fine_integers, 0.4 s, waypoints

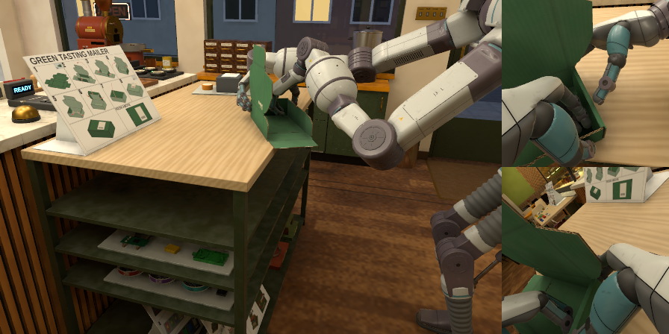R 835 -77 928, -71 52 -48, 67 70 -24, 100, tips 21 -2 153, 30 119 154, 5 117 155. L 738 -92 899, -9 -43 -90, -90 -36 26, 23, tips 21 -37 153, 30 -80 155, 6 -81 155. Base. Camera 469 1294 1240, 26 -88 -39, -96 -29 1
83489,-7717,92846,-9079,-18705,-2169,10002,2124,-236,15293,2955,11870,15449,528,11743,15452,73796,-9174,89930,22762,-14601,2246,2282,2103,-3717,15260,2953,-8000,15498,579,-8078,15482,0,0,0

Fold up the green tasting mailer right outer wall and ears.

82579,-7809,92078,-8603,-18946,-2629,8707,2080,-268,15286,2950,11846,15453,578,11256,15499,74082,-9044,89928,22738,-14620,2255,913,2103,-4516,15158,2976,-7985,15505,584,-8023,15477,-12,6,-1
